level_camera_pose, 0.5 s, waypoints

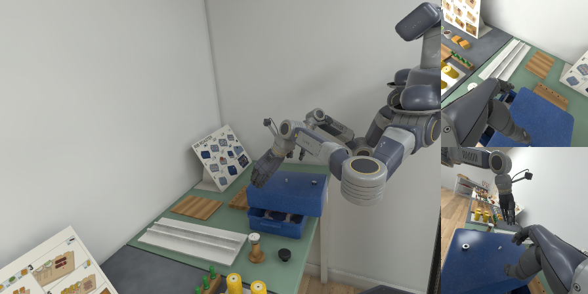R 272 454 1063, -26 87 -41, -79 -44 -42, 52, tips 16 16 125, 23 83 126, 6 84 125, -10 40 65, -21 39 59. L 117 453 940, 8 77 64, 87 -36 33, 96, tips 15 12 123, 21 -106 124, 4 -106 126, -13 -107 121, -28 -104 102. Base. Camera 694, -4 33 94, 99 13 0
R568613516474587459421456458052t500500500i500500500m500500500r500500500l500500500 L529613485508577564587464533096t500500500i500500500m500500500r500500500l500500500 B500500500

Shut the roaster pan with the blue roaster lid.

R576614510459585466412453488068t500489500i500504500m500504500r500500501l500500501 L525614492529576558593462502096t500499500r500501500
